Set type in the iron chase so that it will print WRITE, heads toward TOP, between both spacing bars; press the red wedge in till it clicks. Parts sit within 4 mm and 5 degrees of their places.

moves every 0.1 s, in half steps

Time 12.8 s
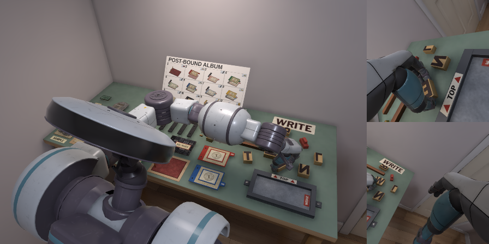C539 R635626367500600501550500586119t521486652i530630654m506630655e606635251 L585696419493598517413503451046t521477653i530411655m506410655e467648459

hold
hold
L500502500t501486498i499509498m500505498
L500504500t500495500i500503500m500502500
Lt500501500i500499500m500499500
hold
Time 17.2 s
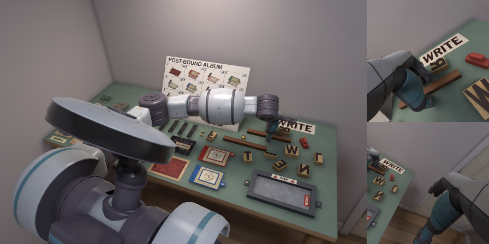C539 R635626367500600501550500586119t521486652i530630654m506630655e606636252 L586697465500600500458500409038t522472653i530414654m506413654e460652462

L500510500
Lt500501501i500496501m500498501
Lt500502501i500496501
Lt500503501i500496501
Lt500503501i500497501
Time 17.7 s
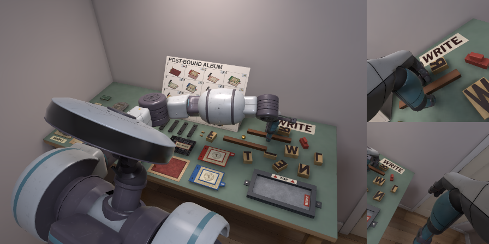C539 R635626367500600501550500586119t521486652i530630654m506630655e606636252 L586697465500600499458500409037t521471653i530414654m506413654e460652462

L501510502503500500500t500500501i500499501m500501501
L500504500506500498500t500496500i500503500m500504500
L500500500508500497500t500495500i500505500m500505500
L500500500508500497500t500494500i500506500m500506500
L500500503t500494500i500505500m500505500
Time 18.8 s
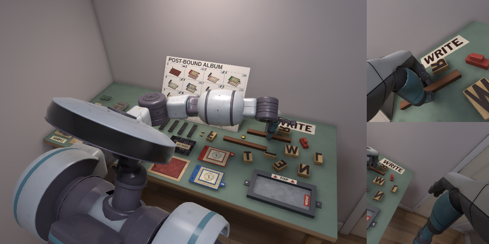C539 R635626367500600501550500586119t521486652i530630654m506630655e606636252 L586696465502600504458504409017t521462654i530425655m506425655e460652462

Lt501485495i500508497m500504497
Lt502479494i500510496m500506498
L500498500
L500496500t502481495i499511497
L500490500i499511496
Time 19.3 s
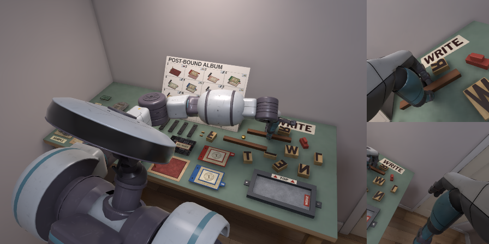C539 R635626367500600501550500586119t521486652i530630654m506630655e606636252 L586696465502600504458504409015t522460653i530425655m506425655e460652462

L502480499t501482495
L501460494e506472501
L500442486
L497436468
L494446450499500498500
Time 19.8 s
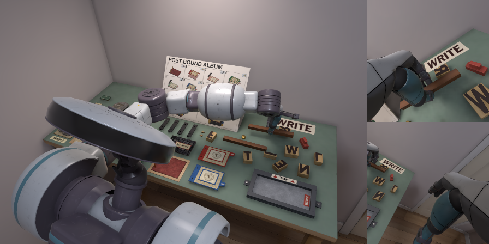C539 R635626367500600501550500586119t521486652i530630654m506630655e606636252 L585686462502600504458505409015t521460653i530425654m506425655e461646462

L492468427e511486495
L491484411499500498500e514496492
L491494401499500498500e519504489
L490498399498498497500e527506486
Re500500500 L490500397e528498485
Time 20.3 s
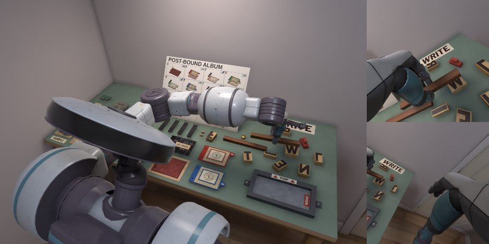C539 R635626367500600501550500586119t521486652i530630654m506630655e606636252 L583681440505600503459505409015t521460653i530425654m506425655e465645460

L490500397497500500500e528472485
Re499496498 L490498397499500498500e528444485
L489498395498500497500e532442482
Re501504502 L489502395e535446477
L492502398497500500500e539444472
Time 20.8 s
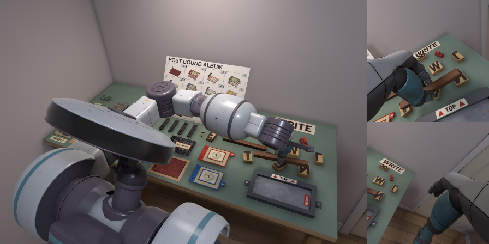C539 R635626367500600501550500586119t521486652i530630654m506630655e606636252 L581681414508600502459505409015t521460653i530425654m506425655e472635456

Re499494496 L492502403497500500500e540434467
L491508408497500500500e538454468
L492516427e530484476
L493528446497500500500e524512483
L498528472
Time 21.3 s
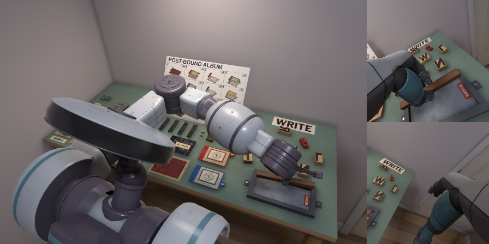C539 R635626367500600501550500586119t521486652i530630654m506630655e606637252 L579684393509600501459505409015t521460653i530425654m506425655e481627449

L499520488m501507497
L500508497
hold
hold
L500500500
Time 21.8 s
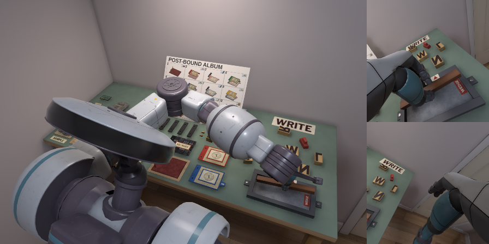C539 R635626367500600501550500586119t521486652i530630654m506630655e606637252 L579687391509600500459504409015t521460653i530425654m506425655e482628448

L500502500500502500500
L498508497500504500500
L498514494497504500500
L499518496
L500518500500502500500
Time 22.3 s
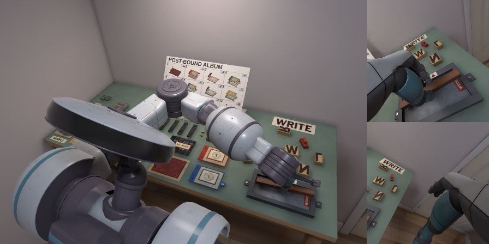C539 R635626367500600501550500586119t521486652i530630654m506630655e606637252 L579690390509600499457503410015t521460653i530425654m506425655e482630449

L497514502
L492508503
L491502504
L492502503
L497504502501500504500
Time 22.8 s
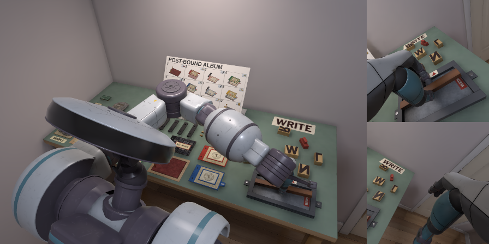C539 R635626367500600501550500586119t521486652i530630654m506630655e606637252 L577692391510600500457504410015t522460653i530425654m506425655e481631449

L500508500503500508500
L500510500504500509500e514490488
L500510500503500508500
L500506500
L497504500501500502500
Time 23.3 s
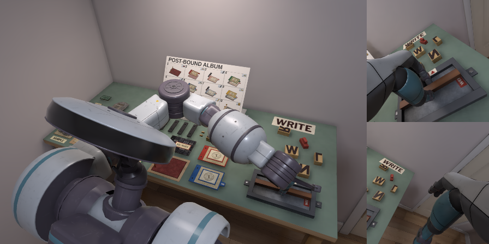C539 R635626367500600501550500586119t521486652i530630654m506630655e606636252 L578693391504600502457503410015t522460653i530425654m506425655e483630447

hold
hold
L499504498502500503500t500487496i500508498m500505498
L500508500502500506500t500496499i500503499m500502499
L502508499t500501500i500499500m500499500
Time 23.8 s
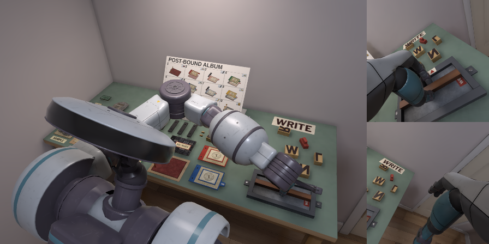C539 R635626367500600501550500586119t521486652i530630654m506630655e606636252 L578694391501600503456503410016t522461654i530424655m506425655e484630446

hold
L500500500502498499500i500499500m500499500
L499498498503496498500t500501500i500499500m500499500
L498496497513496494500t500503500i500497500m500497500
L495492496524498488500t500505500i500495500m500495500
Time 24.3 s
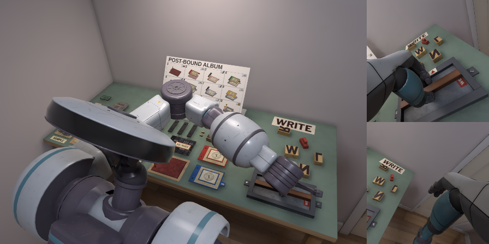C539 R635626367500600500550500586119t521486652i530630654m506630655e606636252 L578694391504600509459510409022t522464654i530421655m506422655e486630445

L495492496530500486500i500496500e521490481
Re497498500 L497494500530500486500t499502500i500498500e518508484
L503498508520500491500t499500500
L507500517
L509500523
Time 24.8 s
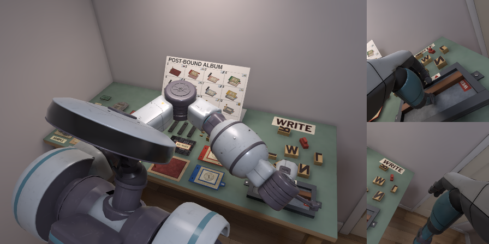C539 R635626367500600501550500586119t521486652i530630654m506630655e606636252 L579693394512596526460528413028t521467654i530418655m506418655e489629442

L510500525
L509500520t500499499e491512509
L508500519t500498499e493522507
L508500514e493528507
L505502511e495528506
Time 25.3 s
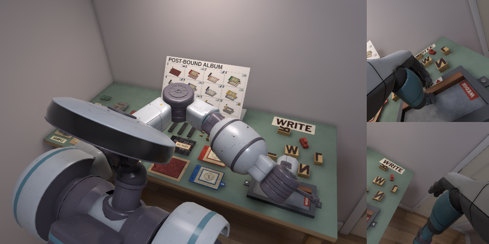C539 R635626367500600501550500586119t521486652i530630654m506630655e606636252 L581693398512596525460528413027t521466653i530418655m506418655e487633445

Lt500500501e498518501
hold
Lt500499500
hold
L500500500i500499500
L498498497t500503499i500496500m499496500
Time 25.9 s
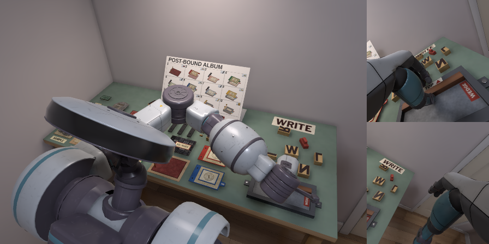C539 R635626367500600501550500586119t521486652i530630654m506630655e606635251 L581693398512596525460528413029t521467654i530418655m506418655e486635445

L497496495t500505499i500495500m499495500
L497488495
L499478498t500502500
L498460501
L497448507e493470505
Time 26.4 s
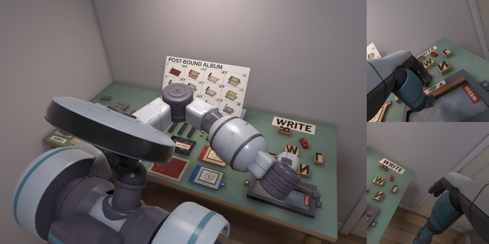C539 R635626367500600501550500586119t521486652i530630654m506630655e606635251 L580687398512596525460528413038t521471653i530413655m505413655e486633445

L493448522497500502500e480470517
L486458542495500503500e467474526
L476476566492500503500e442482546
L469490584491502504500e425462553
Re501502502 L465498599489502505500e413464557
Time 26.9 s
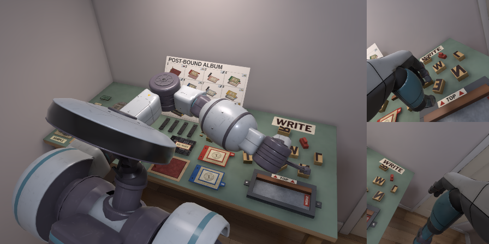C539 R635626367500600501550500586119t521486652i530630654m506630655e606636252 L575680412509598520458522412038t521471653i530413655m505413655e475626453

L464496604489500505500e409478555
L462498605489500505500e409502552
L461500604489502505500e407506549
L462508605489502505500e406508544
Re502504503 L464514604489502505500e413514537
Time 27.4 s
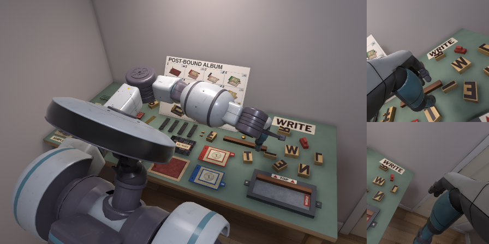C539 R635626367500600501550500586119t521486652i530630654m506630655e606635251 L565680439505599510457511411038t521471653i530413655m505413655e452624466

L467528592489500505500e428522529
L472538574491500504500e443544523
L481534553e460542516
Re501502502 L489524533497500500500
L496510515
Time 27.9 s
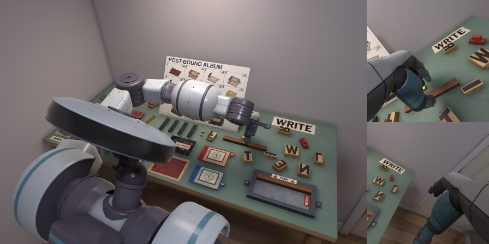C539 R635626367500600500550500586119t521486652i530630654m506630655e606636252 L559688453503600504456504410038t521471653i530413655m505413655e439632471

L498502504500500500500
hold
hold
L503516498t500499501i500502500m500503500
L506532498t500495501i500505500m500506500
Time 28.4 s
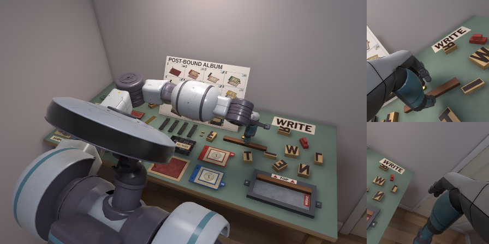C539 R635626367500600501550500586119t521486652i530630654m506630655e606636252 L559689453502600504456505410036t521471653i530414655m505415655e439633471

L506540498t500495500
L504534499501500502500t500494500i500505500m500506500
L502524499t500494500i500505500m500506500
L500516500i500505500m500506500
Lt500495500i500505500m500506500
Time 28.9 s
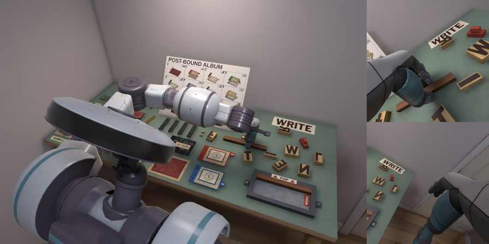C539 R635626367500600501550500586119t521486652i530630654m506630655e606636252 L560696453502600504456505410019t521463654i530422655m505424655e440637471

Lt500494500i500505500m500506500
Lt500499499i500505500m500501499
Lt500495498i500502499m501503498
Lt501488497i499506498m501505498
Lt502481495i499509497m501507498
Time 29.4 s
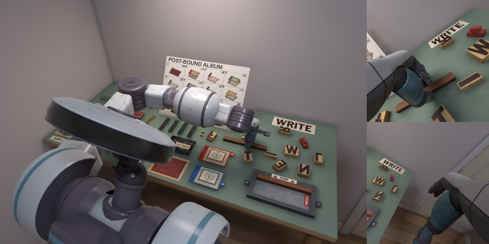C539 R635626367500600501550500586119t521486652i530630654m506630655e606636252 L560696453502600504456505410015t521461654i530425655m506426655e440637471

L500498500t502479494i499511496m500508497
L500496500i500511496
L500490500
L499480498e500484500
L501460494e500472500
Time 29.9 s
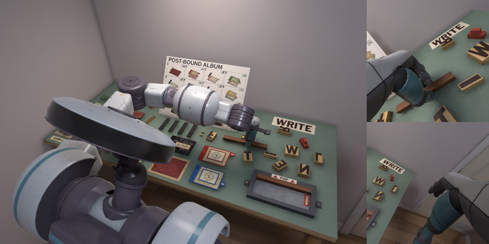C539 R635626367500600501550500586119t521486652i530630654m506630655e606636252 L560693453502600504456505410014t522461653i530425654m505426655e440636471

L504442485e508466497
L510438466499500498500e521470492
L515448445e535474487
L523466422499498498500e551480481
L529482406498498497500e561488476
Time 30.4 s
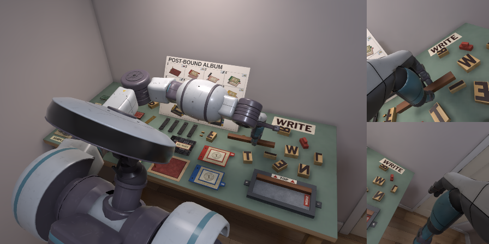C539 R635626367500600500550500586119t521486652i530630654m506630655e606636252 L564681440503600504457505410014t522461653i530425654m505426655e446629469

L531494392e572498471
L532500389498500497500e575504467
Re498500501 L533502388498498497500e581506462
L532500389498498497500e580502458
L531502388e578480454
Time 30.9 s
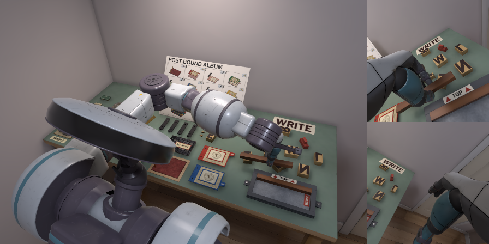C539 R635626367500600500550500586119t521486652i530630654m506630655e606636252 L572681412506600502458504409014t522461653i530425654m505426655e465630460

L533498391498500497500e577456446
Re500500500 L531502395498500497500e572472446
L528504402498500497500e570492446
L522518421498498497500
L518526446
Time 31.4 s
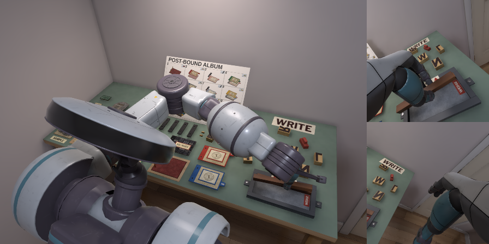C539 R635626367500600500550500586119t521486652i530630654m506630655e606636252 L579683388509600501459505409014t522461653i530425654m505426655e483625447

L510526469499500498500
L504518485
L501508494
hold
hold
L500506500500504500500
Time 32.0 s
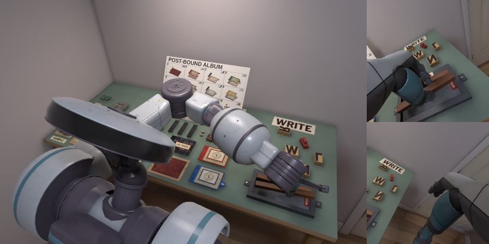C539 R635626367500600501550500586119t521486652i530630654m506630655e606635251 L580686385510600500459504409014t522461653i530425654m505426655e487628444

L500514500501510502500
L500520503
L498518501
L497514502
L494508502t501481494
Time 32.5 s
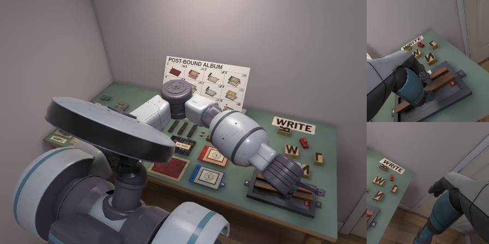C539 R635626367500600501550500586119t521486652i530630654m506630655e606635251 L580690385509600501455505411014t522461653i530425654m505426655e486630445

L492502503
L492502503
L497504502501500504500e500494500
L498510501503500508500e509492491
L500512500504500509500e512494489
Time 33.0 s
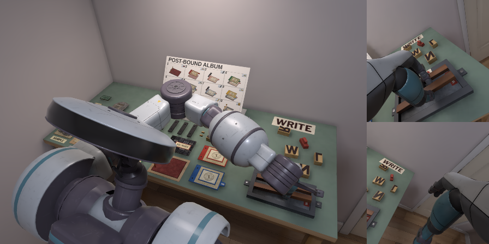C539 R635626367500600501550500586119t521486652i530630654m506630655e606635251 L579692385507600501455504411014t522460653i530425655m505426655e486629445

L500512500503500508500
L498508501
hold
hold
hold
L498506501502498503500t499490497i500506498m500504498
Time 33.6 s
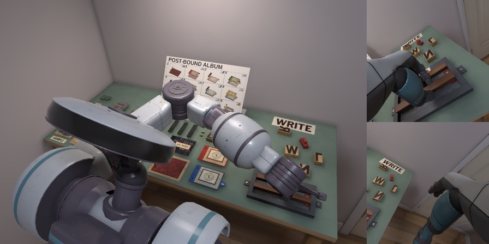C539 R635626367500600501550500586119t521486652i530630654m506630655e606636252 L579693385504600502454504411014t522460653i530425655m505426655e487629444

L500508500503498505500t501500500i500501500m500501500
L502508499t500501500i500499500m500499500
L502502499500500503500
L502496499492496503500t500500499i500499500m500499500
L501490502488492504500i500499500m500499500
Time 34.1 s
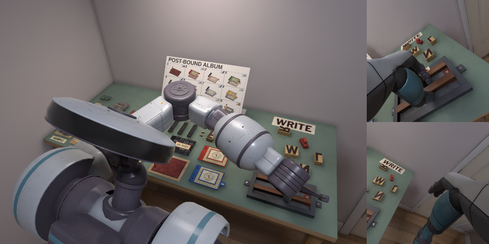C539 R635626367500600501550500586119t521486652i530630654m506630655e606636252 L580694385500600502456502410019t522463654i530423655m505424655e489630443

L494490502485492506500t500504500i500495500m500495500
L485492503485496506500t499505500i500494500m500493499
L481496504483500507500t499503500i500496500m500495499e478500521
L480498502483500507500e480486517
L484498494484500509500t500499500e487482509
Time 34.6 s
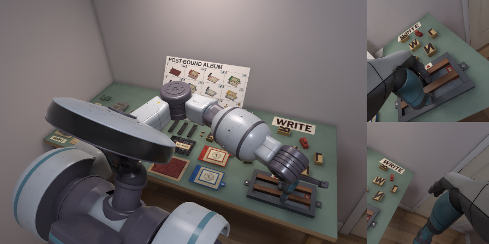C539 R635626367500600501550500586119t521486652i530630654m506630655e606636252 L576693385495599488459487410028t522467653i530418655m505418654e485631446

Re501502502 L488500486484500509500e492490506
L491502484487500506500e498496501
L494504485492500503500e502502499
L496502488e502504499
L495502489498500501500
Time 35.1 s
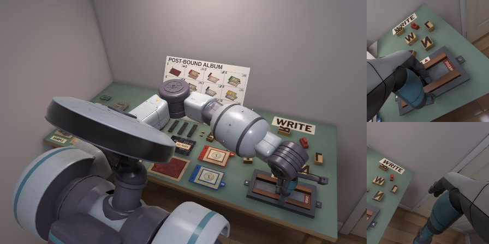C539 R635626367500600501551500586119t521486652i530630654m506630655e606636252 L574693381491597479460478411028t522466653i530418655m505418654e484630447

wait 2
Li499502500m501501500
Lm501502500
Lt500502500i499500499m501500500
L501498502t500506500i500495499m500495500
L502496506t500509500i500491499m500491499
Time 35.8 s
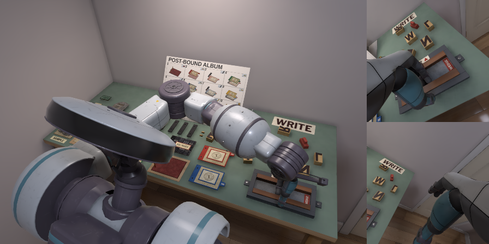C539 R635626367500600501550500586119t521486652i530630654m506630655e606636252 L573693380490597479460477411032t522468653i529416654m506416655e484630447

L502488506t500510500i500489500m500489500
L502478503i500493500m500493500e497484502
Re500500500 L501462502500502500500m500497500e498444497
L501450502500504500500e493430497
Re499496498 L503448508502514499500e485444503
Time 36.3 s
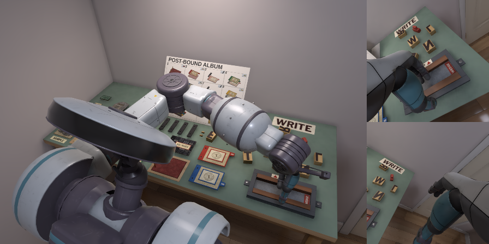C539 R635626367500600501551500586119t521486652i530630654m506630655e606636252 L574686381490597479459477412051t521478653i529406654m506406654e483621447

L504462512503526498500i500501500e479474512
L507476524503540498500e472488520
L508492529503552498500e464498528
L511498536504560495500e457504533
L509502537505564494500
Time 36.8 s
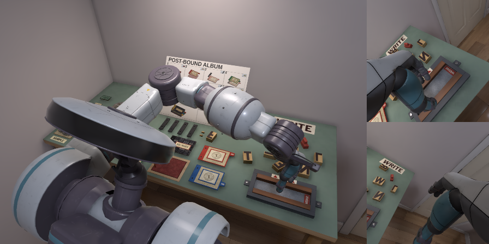C539 R635626367500600501550500586119t521486652i530630654m506630655e606636252 L576680387486598487429481432051t521478653i529407654m506406654e476618451

L511500539504566492500
L509500537503568493500
L511500539500568493500e451532535
L511500539500568493500e450530533
L509500540499566491500e458538527
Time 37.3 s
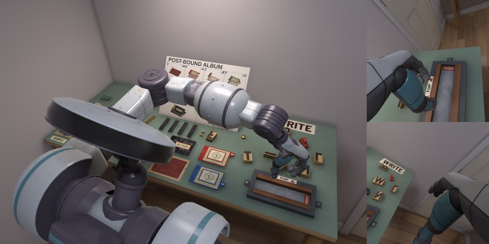C539 R635626367500600501550500586119t521486652i530630654m506630655e606636252 L578680397487599498402487484051t521478653i529407654m506406654e464624460

L509500540499566491500e465544523
L509502540497566492500e471546518
L510500542497566492500
L510502542497566492500
L509502540497568492500
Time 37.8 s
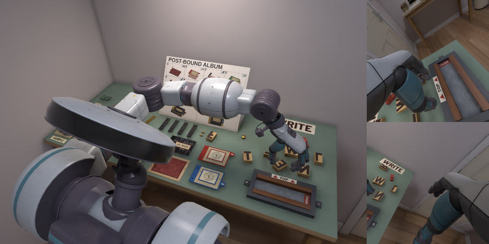C539 R635626367500600501550500586119t521486652i530630654m506630655e606635251 L581680408494600503409493541051t521478653i529407654m506406654e458636464

L509504540495568493500
L509510540497566495500
L510522535496558498500e529538482
L508532529496548498500
L507530520499534498500
